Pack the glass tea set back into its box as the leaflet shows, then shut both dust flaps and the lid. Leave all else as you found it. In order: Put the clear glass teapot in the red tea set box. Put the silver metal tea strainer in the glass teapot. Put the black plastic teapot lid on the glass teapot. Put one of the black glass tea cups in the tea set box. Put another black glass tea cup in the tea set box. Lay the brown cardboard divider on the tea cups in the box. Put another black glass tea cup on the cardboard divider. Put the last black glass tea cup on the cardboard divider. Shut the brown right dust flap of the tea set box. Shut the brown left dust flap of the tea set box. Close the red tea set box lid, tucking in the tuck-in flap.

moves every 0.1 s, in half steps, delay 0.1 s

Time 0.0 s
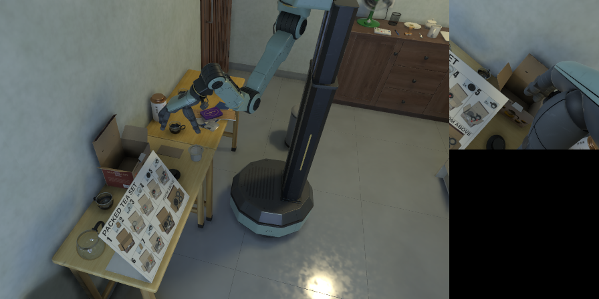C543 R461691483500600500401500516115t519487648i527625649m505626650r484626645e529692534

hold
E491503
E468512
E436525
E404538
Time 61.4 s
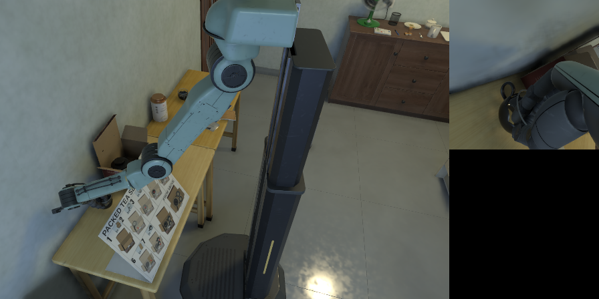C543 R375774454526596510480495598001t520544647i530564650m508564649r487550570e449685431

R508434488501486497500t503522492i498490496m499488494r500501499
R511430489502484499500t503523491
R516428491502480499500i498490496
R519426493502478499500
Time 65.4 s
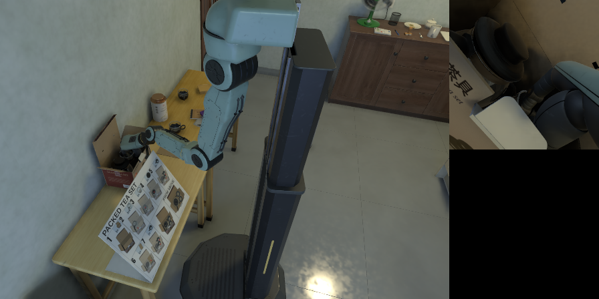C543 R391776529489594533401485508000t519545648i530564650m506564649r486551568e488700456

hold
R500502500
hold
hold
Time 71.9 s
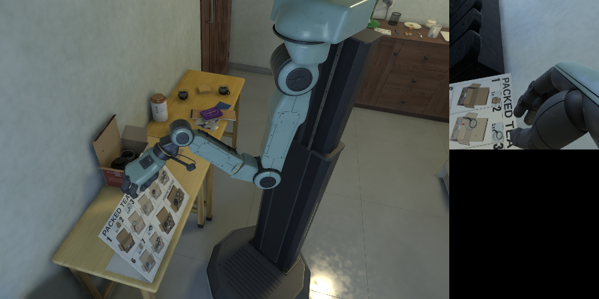C543 R433707416467594513430485430016t519539649i531574650m508574650r487549580e541702437

B478498564
B479498562
B479499561
B480499559
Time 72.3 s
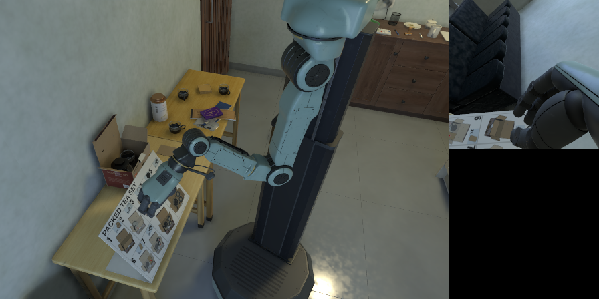C543 R449707398465594506446485417016t519539649i531574650m508574650r487549580e551702441

B481499557
B482499554
R499500501 B483499550
B485499547
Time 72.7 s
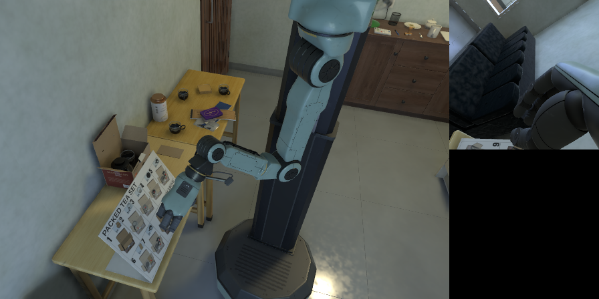C543 R466707386465594500461485409016t519539649i531574650m508574650r487549580e559702446

B486499543
B487499539
B488499535
B490499530
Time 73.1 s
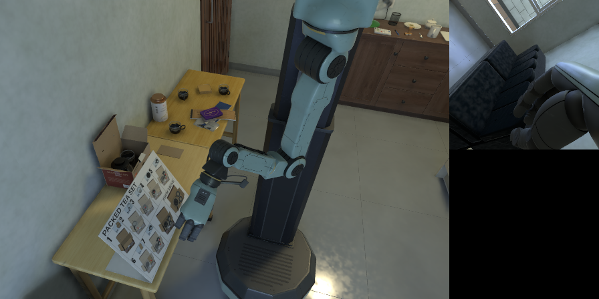C543 R479707379465594495473485405016t519539649i531574650m508574650r487549580e564702451

B492499526
B493499521
B494499516
R499500503 B496499511
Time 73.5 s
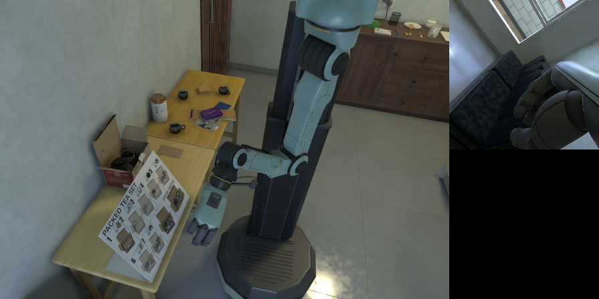C543 R487707376465594493480485403016t519539649i531574650m508574650r487549580e567702454

R499500503 B499499506
B498499503
B493499502
B485499500
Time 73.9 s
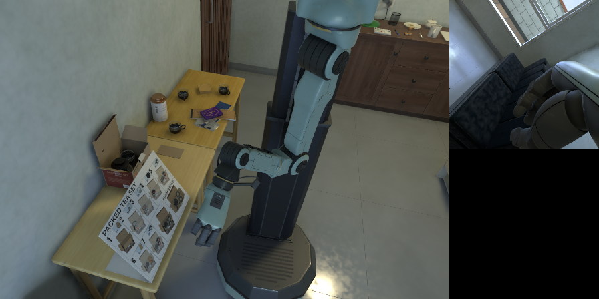C543 R489708375466594492482485403016t519539649i531574650m508574650r487549580e567702455

B476499497
B467500494
B460500493
B455500494
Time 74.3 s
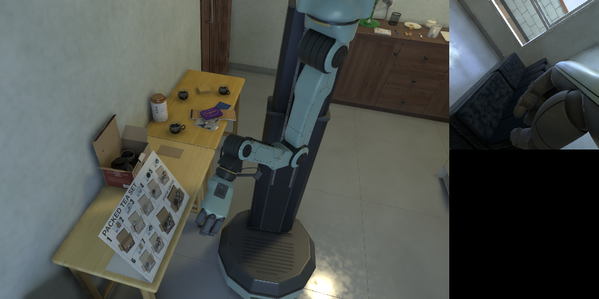C543 R492708387466594492483485403016t519539649i531574650m508574650r487549580e569702465

B450500494
B445501494
B442501495
B440501497
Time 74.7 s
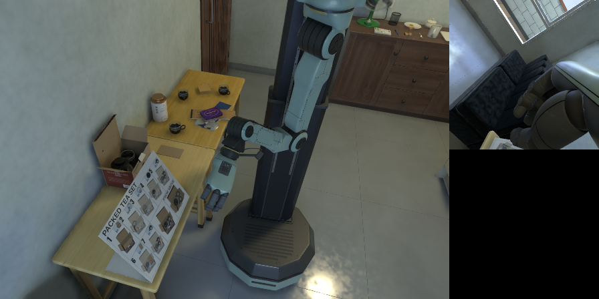C543 R495708410466594492482485403016t519539649i531574650m508574650r487549580e573702487

B440501497
B441501498
B443501499
B446501499
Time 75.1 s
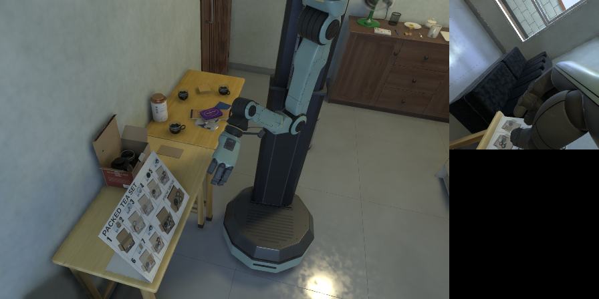C543 R499707437466594492482485403016t519539649i531574650m508574650r487549580e577702513

B451501500
B457501501
B464501501
B472501501
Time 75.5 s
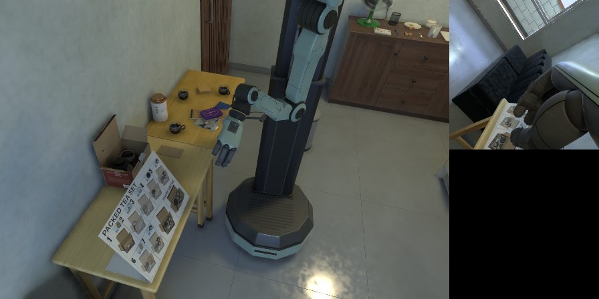C543 R502707458466594492481485403016t519539649i531574650m508574650r487549580e581702535

B480501502
B488501502
hold
B500501499
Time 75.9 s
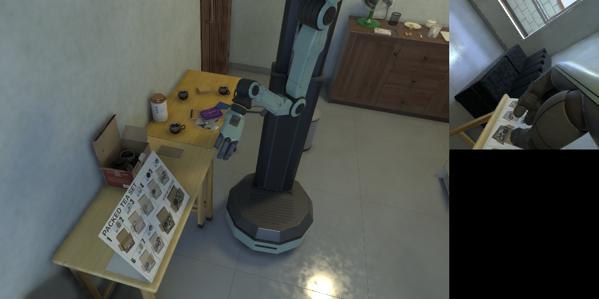C543 R504707466466594492482485403016t519539649i531574650m508574650r487549580e583702545

B500501494
B500501488
B501501483
B501501479
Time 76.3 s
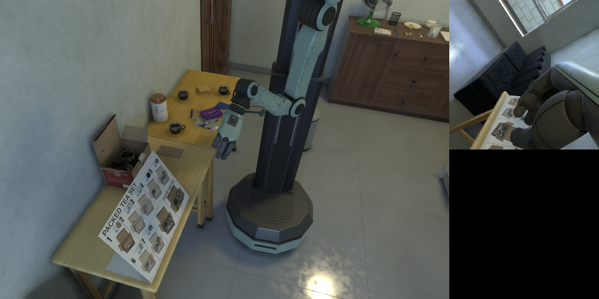C543 R501708467465594493479485403016t519539649i531574650m508574650r487549580e582702545

B500501475
B500501471
R498500501 B501501467
B501501464
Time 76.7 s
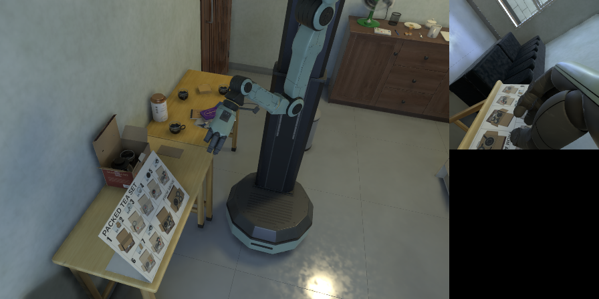C543 R493708475465594496471485405016t519539649i531574650m508574650r487549580e580702545

B501501460
B501501456
B501501453
B501501450
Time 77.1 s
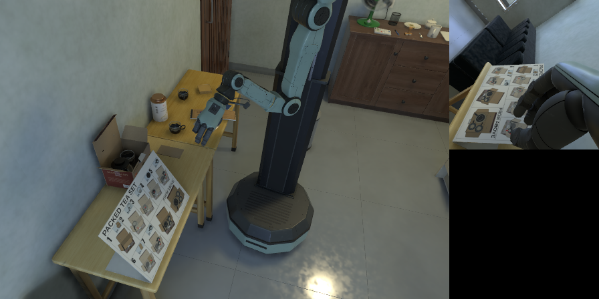C543 R482708488465594500459485410016t519539649i531574650m508574650r487549580e577702546

R500500503 B502501447
B502501444
B501501441
B501501439
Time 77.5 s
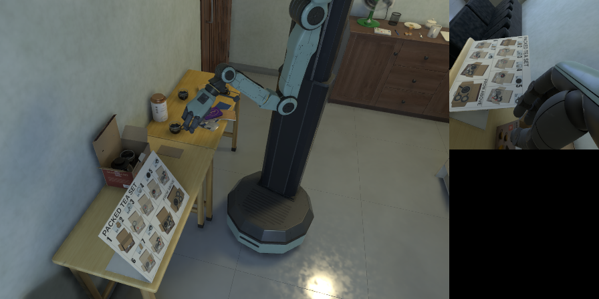C543 R470708507465594506445485418016t519539649i531574650m508574650r487549580e574702548

B502501438
B502501436
B502501434
B502501432
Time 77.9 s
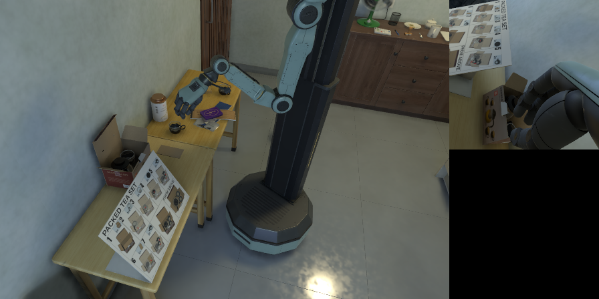C543 R460708532467594513430485430016t519539649i531574650m508574650r487549580e570702552

B502501431
B502501431
B502501431
B503501430
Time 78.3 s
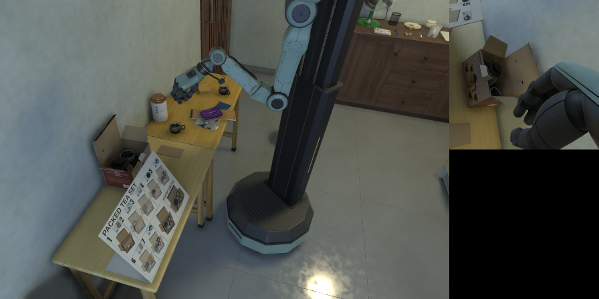C543 R455708560471594519417485447016t519539649i531574650m508574650r487549580e567702556

B503501430
B502501430
B502501431
B502501433
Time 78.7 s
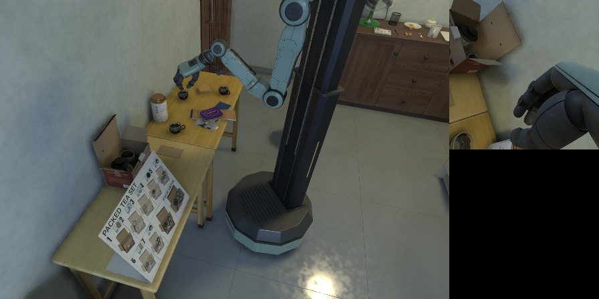C543 R457708589476594525407485466016t519539649i531574650m508574650r487549580e565702561

B502501433
B502501435
B503501437
B503502439
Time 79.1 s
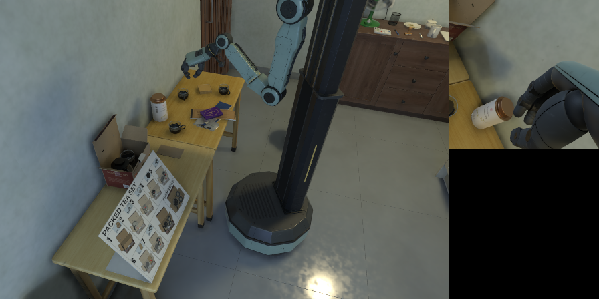C543 R464708615481594530402485486016t519539649i531574650m508574650r487549580e564702566

B502502440
B502502443
B503502447
B503502449
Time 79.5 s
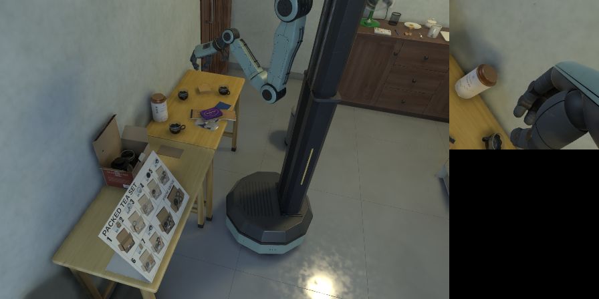C543 R474708637487594533401485504016t519539649i531574650m508574650r487549580e564702570

B502502451
B502502455
B502502460
B502502463
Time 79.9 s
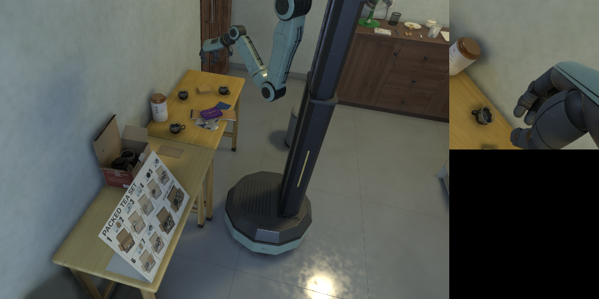C543 R485708653492594534403485518016t519539649i531574650m508574650r487549580e565702574

R499500498 B502502467
B502502471
B501502475
B501502479
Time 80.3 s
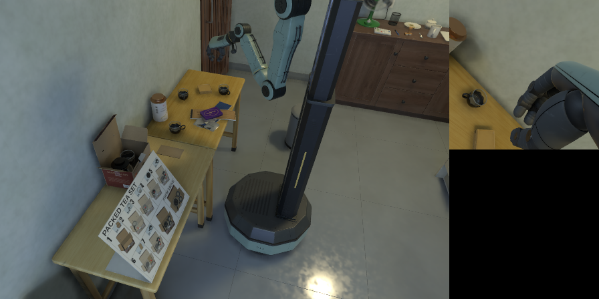C543 R494708663495594535405485528016t519539649i531574650m508574650r487549580e565702576

R500498500 B501502483
B501502487
R497500500 B501502492
hold
